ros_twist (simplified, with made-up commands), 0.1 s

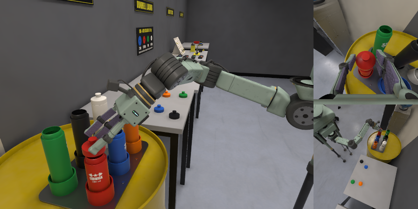R 683 541 187, 50 59 -63, 76 -65 0, 54. Base. Camera 342 812 452, 48 -79 -39, -85 -52 0

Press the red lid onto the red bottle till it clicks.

twist: {linear: {x: 0.000, y: 0.000, z: 0.000}, angular: {x: 0.00, y: 0.00, z: 0.00}}
gripper: {position: 0.040}
cmd_vel: {linear: {x: 0.000, y: 0.000}, angular: {z: 0.00}}
